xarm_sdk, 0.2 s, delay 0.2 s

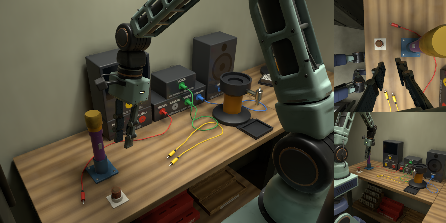R 466 157 162, -5 21 -98, 97 25 1, 29. Base. Camera -145 456 671, 68 -50 -53, -60 -80 -1
arm.set_servo_cartesian([466.4, 157.3, 161.7, 179.5, -12.6, 104.4])
arm.set_gripper_position(177)
base.move(0.0, 0.0, 0.0)

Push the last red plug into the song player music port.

arm.set_servo_cartesian([452.2, 251.8, 153.4, 180.6, -10.8, 133.7])
